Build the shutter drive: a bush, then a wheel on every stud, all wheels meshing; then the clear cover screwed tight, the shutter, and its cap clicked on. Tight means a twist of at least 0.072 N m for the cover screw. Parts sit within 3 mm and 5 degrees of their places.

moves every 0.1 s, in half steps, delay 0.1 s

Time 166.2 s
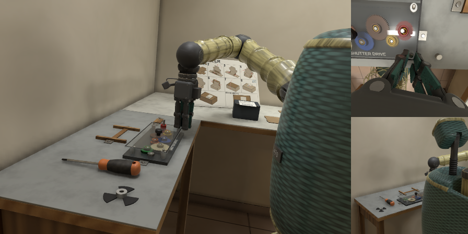C514 R511562466500600500534500594015e577491566

R499502510500402500500
R499502510500404500500
R499502508500418498500
R497504504500448498492
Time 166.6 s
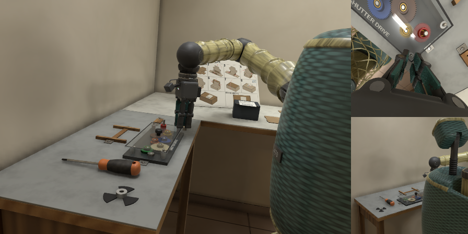C514 R511562469499600500462500593015e579495568

R500504498500500498500
R503504494500548500500e494498497
R503502490502580500500
R504502488500596500500
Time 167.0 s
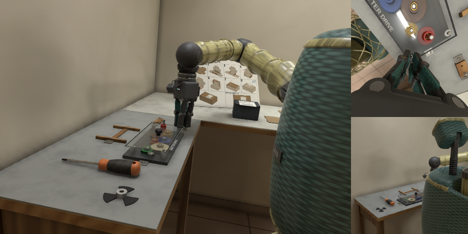C514 R511562469500600500457500590008e579495568

R502502488500600500500e489486492
R500502488500602498500e485484492
R498502488500602498500e485480492
R496502487500602500500e487480492
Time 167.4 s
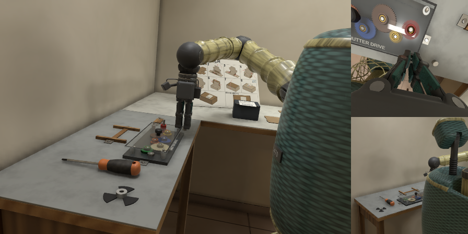C514 R511562466500600500528500596008e577492567

R494502489502602500500e485476492
R491502491500602500500e486478488
R491502493500602500500e489482490
R489502494500604500500e487482490
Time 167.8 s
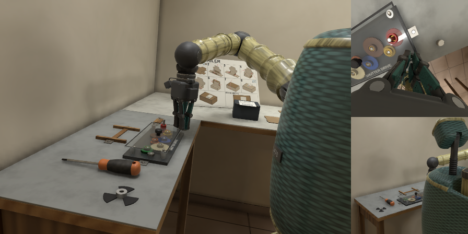C514 R510562464500600500586500551008e574487565

R488502498502606500500e491482493
R488502500502606500500
R488502502502606500500
R489502504502606500500e497482493
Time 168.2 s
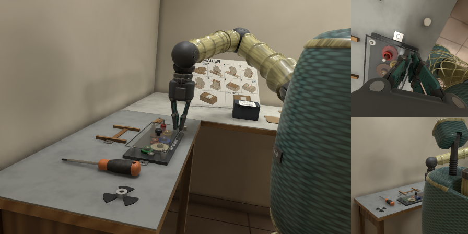C514 R507562464500600500597500475008e573483563

R491502507502606500500e500490498
R493502509502606500500e504490499
R495502509502606500500e507488497
R496502512502606500500e508490497
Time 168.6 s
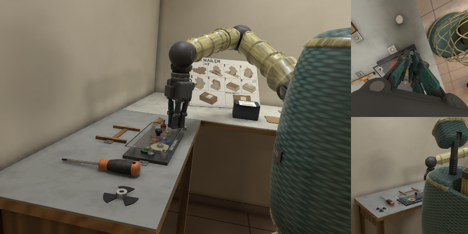C514 R505562466500600499551499414008e573481562

R498502512502606500500e510492499
R500502512502606500500e510492499
R504502511502606500500e512492500
R506502511502606500500e514492500
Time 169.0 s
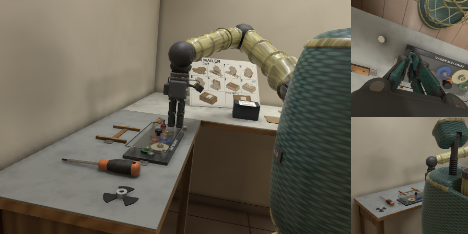C514 R505562468500600499474499403008e576479562

R509502509502606500500e514492500
R509502507502604500500e514492500
R511502506500604500500e515490496
R512502504500604500500e514490498
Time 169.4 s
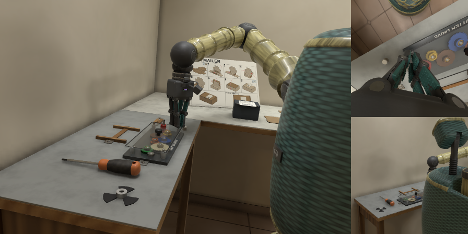C514 R506562470500600500413500451008e579478563

R512502502502596498500e507486497
R510502499502580498500e505486497
R506502499502556500500
R504502499500528500500
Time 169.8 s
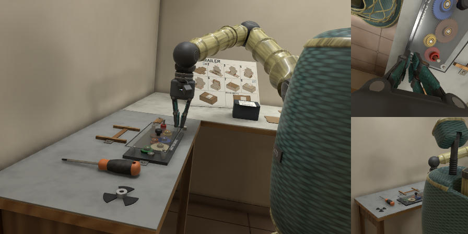C514 R509562471500600500402500519008e582476562

R502502500500508498500
hold
hold
R498502502502474500507
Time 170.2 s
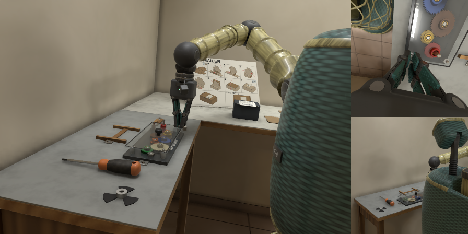C514 R509562470500600499405500531008e582475562

R494502501500444500500e492508501
R490502499500420498500
R488502498500402498500e484510502
R489500494500396500500e486514502
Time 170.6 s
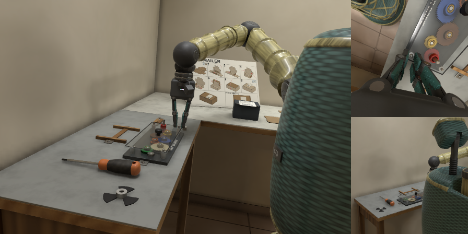C514 R508562471500600500400500494015e581476562

R491500495500396500500e484510500
R491500493500396500500e484508500
R492500489500396500500e482506497
R494500487500396500500e482504497
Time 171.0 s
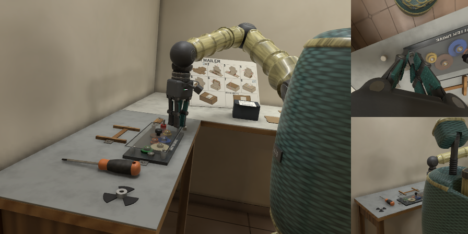C514 R506562470500600500426500432015e578479562

R498500488500396498500e482504497
R500500488500396498500e486506500
R502500486498396500500e490508501
R504500486498396500500e490508501
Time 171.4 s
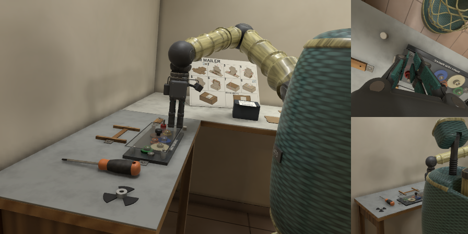C514 R505562467500600500506500400015e574480562

R506500489500396500500e492510501
R508500489500396500500e493512503
R509500491500396498500e495514505
R511500496500396498500
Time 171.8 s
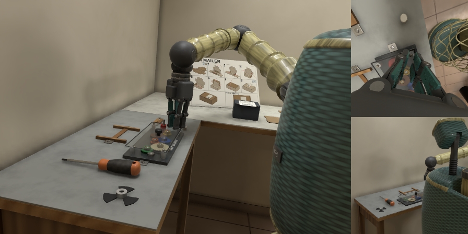C514 R506562465500600500575500434015e572482562

R510500497498396500500
R512502498498396500500
R512500500500396500500e505518507
R512500502500398498500e505522509
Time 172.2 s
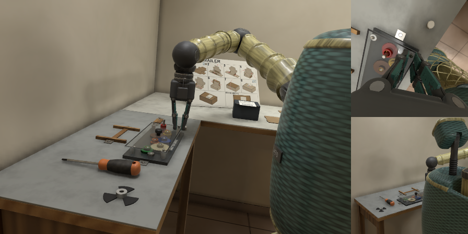C514 R508562464500600500600500507015e573485564

R510500503500400498500
R509500505500402500500
R507500507500402500500
R505500509500400500500
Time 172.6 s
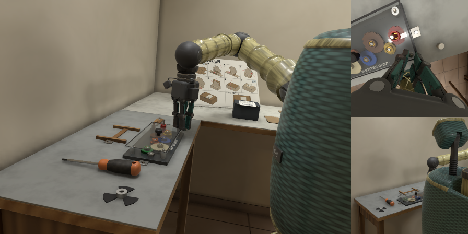C514 R511562465500600500567500574015e575489565

R503500510500400498500e510524512
R503502510500400498500
R501502510498402498500
R499502510498404500500
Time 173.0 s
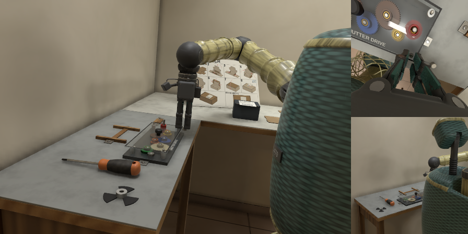C514 R511562467500600500508500600015e577493567

R497504510500418500500
R497504506500448500492
R500504498500500498500
R503502494502548498500e488496496
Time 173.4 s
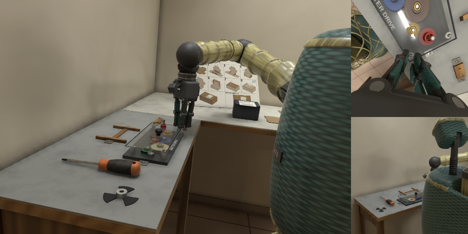C514 R511562469500600499443500582013e580496568

R503502490502580500500
R502502488500596500500
R500502486500602500500
R498502488500602500500
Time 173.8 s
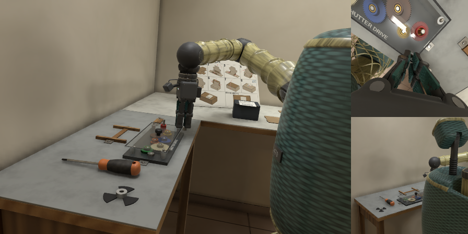C514 R512562468500600500491500600008e578494567

R496502487500600500500e485480490
R494502489500602498500e483482491
R493502491500602500500e485482490
R491502493502602500500e485480490
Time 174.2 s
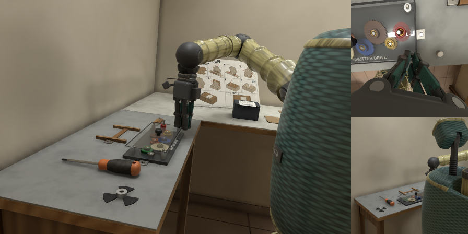C514 R511562465500600500562500579008e575490566

R489502492502602500500e485480492
R488502496500604500500
R488502498500606500500
R488502500502606500500
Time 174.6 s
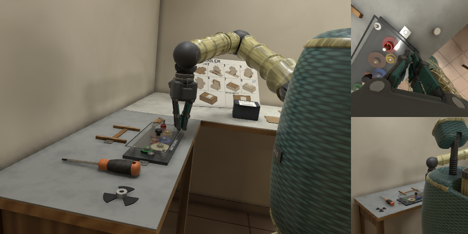C514 R509562464500600500599500515008e573486564

R488502502502606500500e495484493
R489502504502608500500e498490498
R491502507502606500500e501488496
R493502509502604500500e505486497
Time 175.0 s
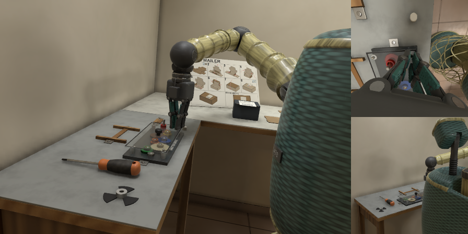C514 R506562465500600499580500439008e572483563

R494502511502606500500e507490497
R496502512502606500500e508490499
R500502512502604500500e510492499
R502502512502604500500e510492499
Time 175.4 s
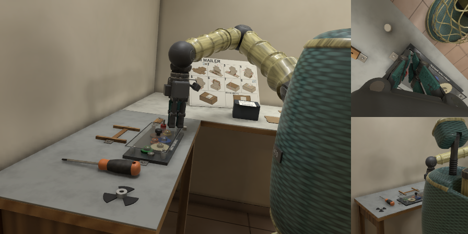C514 R505562467500600499513499401008e574481562

R504502511502604500500e512492500
R506502511502606498500e512492500
R509502509500606498500e514494500
R509502507502604500500e514492500
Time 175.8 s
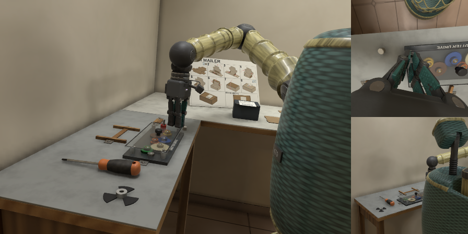C514 R505562469500600500439500421009e577479563

R511502506502604500500e512490498
R512502502500604498500e510488497
R512502502500598498500e510486497
R510502499502582498500e503486494
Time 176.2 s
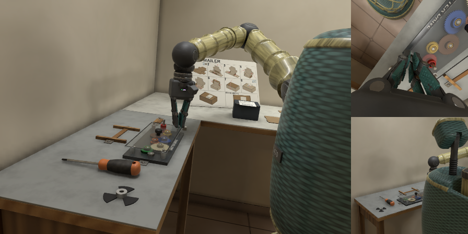C514 R508562471500600499401500487009e581478563

R506502499502556498500
R504502501500526498500
hold
hold
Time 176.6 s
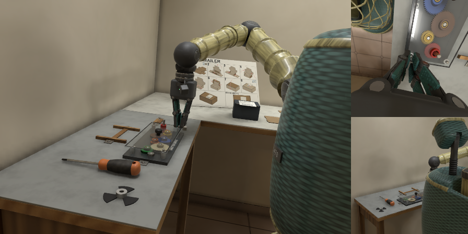C514 R509562470500600499405500531009e582476562

R500500500500500500500
hold
hold
hold
R500500500500500500500
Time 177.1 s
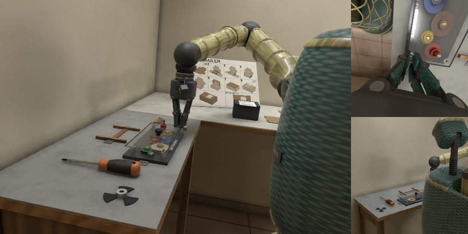C514 R509562470500600499405500531008e582476562

hold
hold
hold
R500500498500500500507
hold
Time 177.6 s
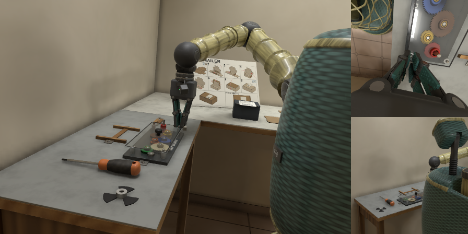C514 R509562470500600499405500531008e582477562

hold
hold
R500498500
R500484500502498498500
R499468504502494498512
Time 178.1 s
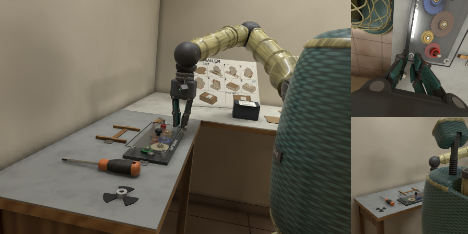C514 R509562470500600499405500531016e583477562

R495454509502480500500
R489450519500460500500e514532514
R484466524500438500500e507556523
R484486528500422500500e504548517
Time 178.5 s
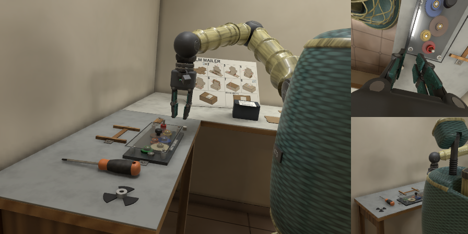C514 R508554472500600500402500520028e585478563

R484494528500412498500e504534513
R484498526500410498500
R484500526500410500500
R486500526500410500500
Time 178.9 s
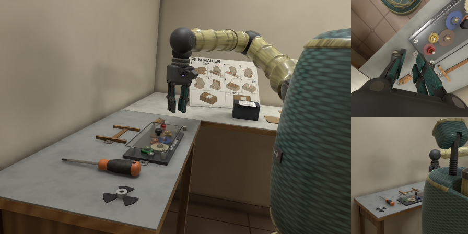C514 R505551478500600500408500461028e586487567

R484500526500408500500
R484500526500408500500e503524507
R484500528500408500500e505528509
R484500528500408500500e503522507
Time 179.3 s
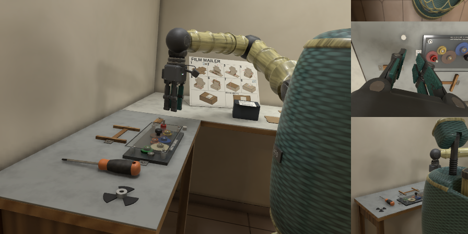C514 R501551485500600500461500408028e588492568

R484500526500408500500e503518505
R484498526500410500500
R484498526500408500500
R484500526500410500500
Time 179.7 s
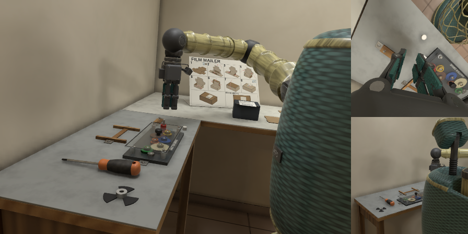C514 R497551492500600500529499404028e589496569

R484500526500410500500
R486500526500408500500
R486500528500408500500
R484500530500412500500e503518505
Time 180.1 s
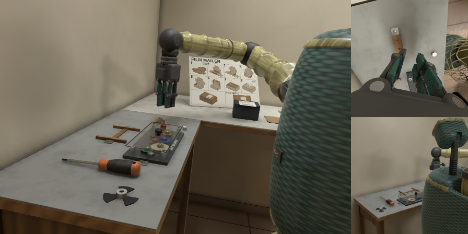C514 R494551498501600500583499445028e590498570

R481504534500430500500
R478514537500454500500
R484524526500478502500
R492532511502492502500
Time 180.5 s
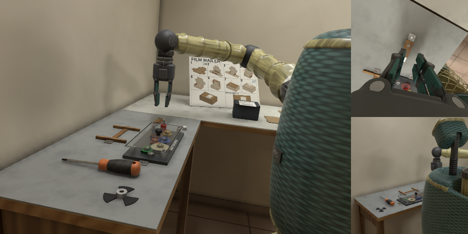C514 R490552505501600500600499494028e590502571

R500522500
R500508498
hold
hold
